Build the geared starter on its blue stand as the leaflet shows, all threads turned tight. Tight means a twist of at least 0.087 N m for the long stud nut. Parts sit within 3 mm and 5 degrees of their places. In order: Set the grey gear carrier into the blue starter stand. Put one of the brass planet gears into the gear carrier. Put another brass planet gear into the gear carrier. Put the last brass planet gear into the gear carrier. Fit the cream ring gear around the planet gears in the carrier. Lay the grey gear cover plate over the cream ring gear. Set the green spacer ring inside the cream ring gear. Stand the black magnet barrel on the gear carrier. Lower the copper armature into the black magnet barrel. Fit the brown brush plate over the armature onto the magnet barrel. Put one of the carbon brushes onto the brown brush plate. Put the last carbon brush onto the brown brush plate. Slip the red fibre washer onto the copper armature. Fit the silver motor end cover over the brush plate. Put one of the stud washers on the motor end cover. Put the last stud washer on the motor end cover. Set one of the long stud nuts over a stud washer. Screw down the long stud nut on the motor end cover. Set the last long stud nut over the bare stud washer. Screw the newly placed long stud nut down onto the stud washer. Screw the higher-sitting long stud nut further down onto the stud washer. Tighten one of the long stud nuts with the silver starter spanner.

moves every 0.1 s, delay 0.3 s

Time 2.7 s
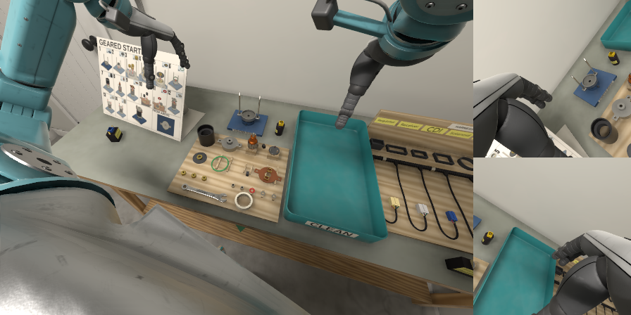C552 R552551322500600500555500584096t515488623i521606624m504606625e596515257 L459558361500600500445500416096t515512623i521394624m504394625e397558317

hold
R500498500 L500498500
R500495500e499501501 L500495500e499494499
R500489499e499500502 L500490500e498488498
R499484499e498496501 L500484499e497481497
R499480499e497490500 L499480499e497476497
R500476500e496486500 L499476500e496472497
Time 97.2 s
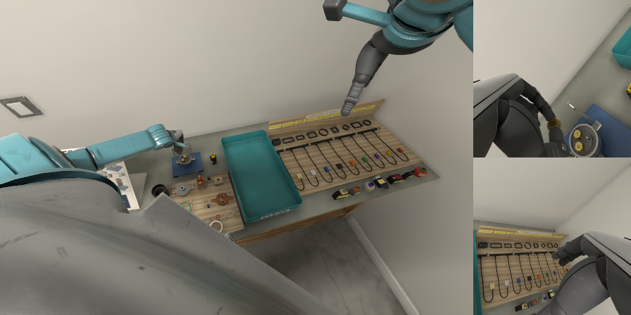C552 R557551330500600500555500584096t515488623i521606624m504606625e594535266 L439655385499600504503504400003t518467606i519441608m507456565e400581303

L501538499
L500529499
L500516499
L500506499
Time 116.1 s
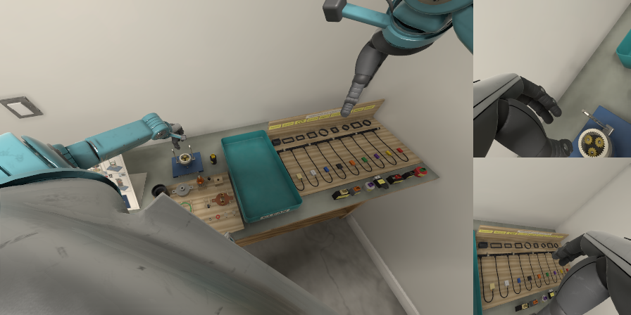C552 R557552330500600500555500584096t515488623i521606624m504606625e594535266 L437653389499600499499499400032t515477624i524430625m506429625e401581305

L500500500500507500500
L500500500500508499500
L500500500500508499500
L500500500500508500500
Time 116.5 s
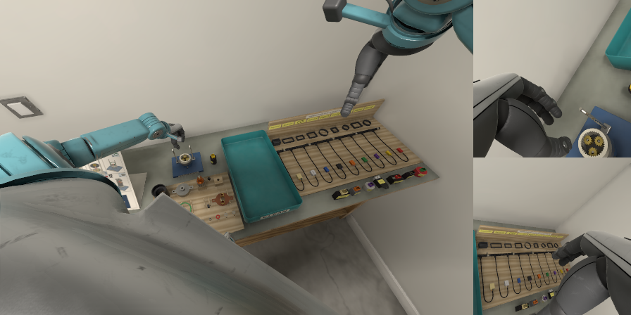C552 R557552330500600500555500584096t515488623i521606624m504606625e594535266 L437653389499600500488499401030t515475624i524430625m506430625e400578306

L500500500500508500500
L500500500500508500500
L500500500500508500500
L500500500500507500500
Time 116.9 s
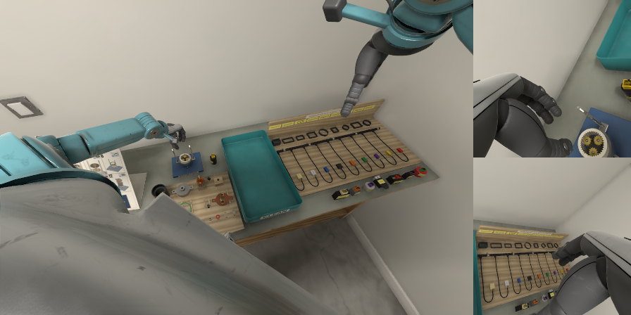C552 R557552330500600500555500584096t515488623i521606624m504606625e594535266 L437653388499600500477500403032t515477624i524429625m506429625e398575307

L500499500500507499500
L500500500500508499500
L500500500500508500500
L500501500500508500500
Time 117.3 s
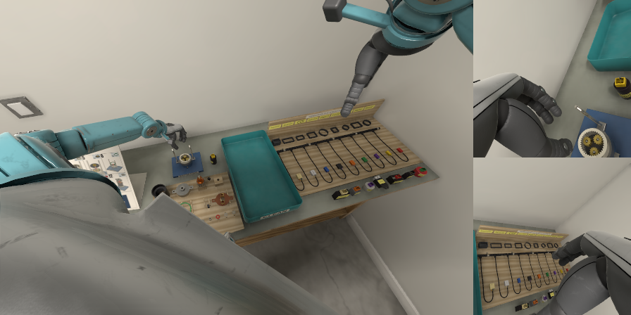C552 R557552330500600500555500584096t515488623i521606624m504606625e594535266 L436653389499600500466500406032t515477624i524429625m506429625e398572309

L500504500500507500500
L500509500500507500500e505502505
L501520500
L500529500
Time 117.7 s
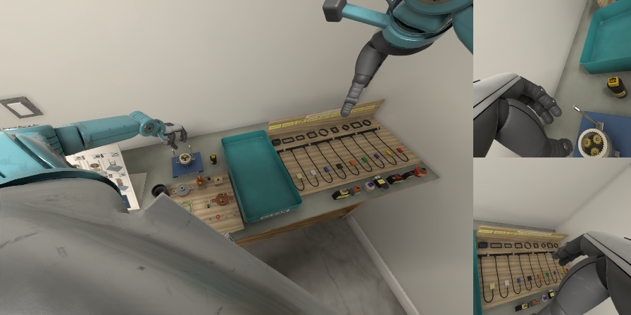C552 R557552330500600500555500584096t515488623i521606624m504606625e594535266 L437653388499600500456500410032t515477624i524429625m506429625e398570311

L500534500
L499533500
L500531500
L500525500
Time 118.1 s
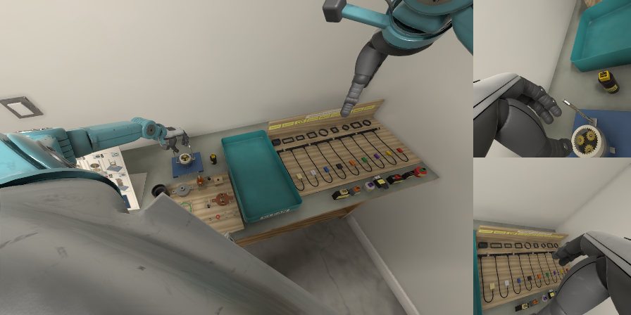C552 R557552330500600500555500584096t515488623i521606624m504606625e594535266 L437660388500600500450500413032t515477624i524429625m506429625e402575312

L500515500
hold
hold
hold
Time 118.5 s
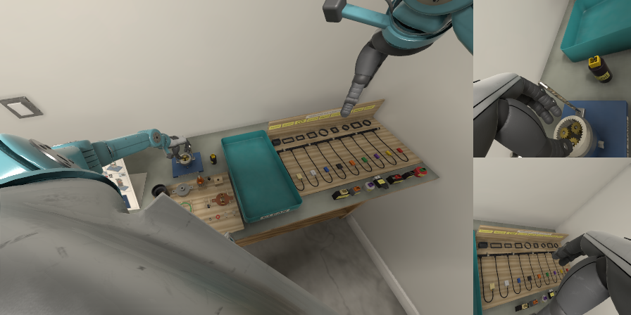C552 R557552330500600500555500584096t515488623i521606624m504606625e594535266 L437673388500600500450500413032t515477624i524429625m506429625e410584311

L500501500
L500503500
L500505500
L500505500
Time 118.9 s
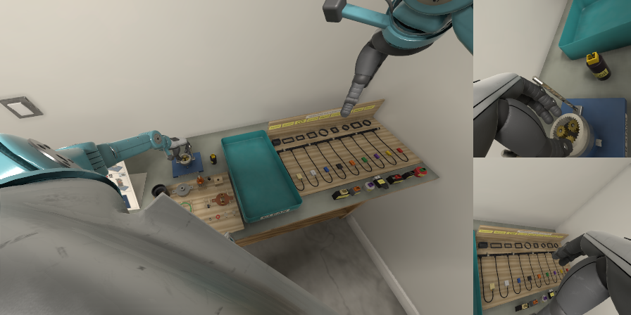C552 R557552330500600500555500584096t515488623i521606624m504606625e594535266 L437674389499600500450500413032t515477624i524429625m506429625e411585311

L500505499
L500505500
L500504500
hold
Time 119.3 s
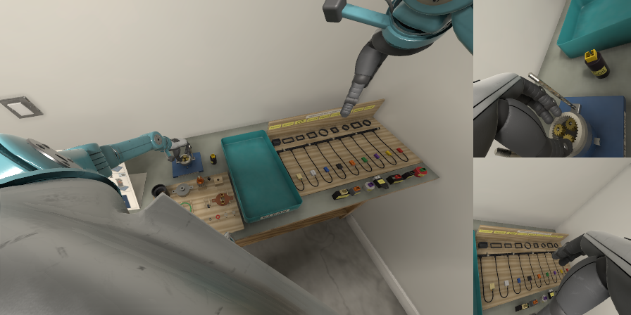C552 R557552330500600500555500584096t515488623i521606624m504606625e594535266 L437676388499600500450500413032t515477624i524429625m506429625e413586311

hold
L500493500
L500484500t500501500
L499472500
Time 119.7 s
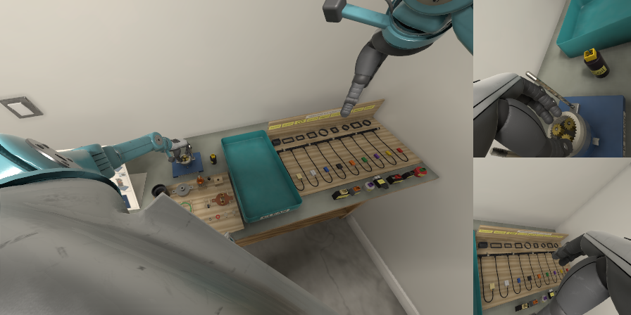C552 R557552330500600500555500584096t515488623i521606624m504606625e593535266 L437677389500600500450500413032t515477624i524430625m506429625e414587312

L500466499
L501462499
L501464499499500499500
L501470500
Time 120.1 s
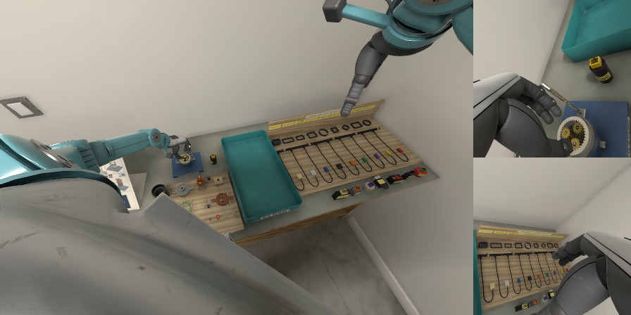C552 R557552330500600500555500584096t515488623i521606624m504606625e594535266 L436669388499600500450500413033t515477624i524429625m506429625e408582311

L501478500
L500488500
hold
L500500500
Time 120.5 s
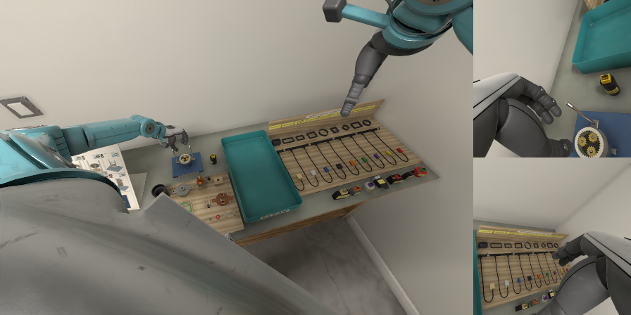C552 R557552330500600500555500584096t515488623i521606624m504606625e594535266 L437655388500600500450500413033t515477624i524429625m506429625e399571312

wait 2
Li500498501m500501500
Lt500508502i499490502m499508496
Lt500517502i497477502m499522479
Lt500528500i494472499m500527459
Lt500527497i493479497m500519459
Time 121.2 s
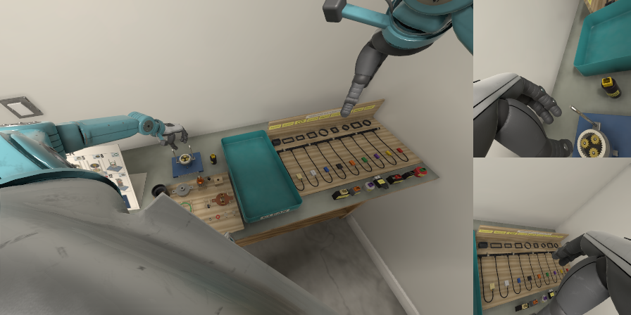C552 R557552330500600500555500584096t515488623i521606624m504606625e594535266 L437653388500600499450500413033t515477624i524429625m506429625e398569312

Li497487497m501506471
Lt500510498i496493498
Lm500500495
Lm500500498
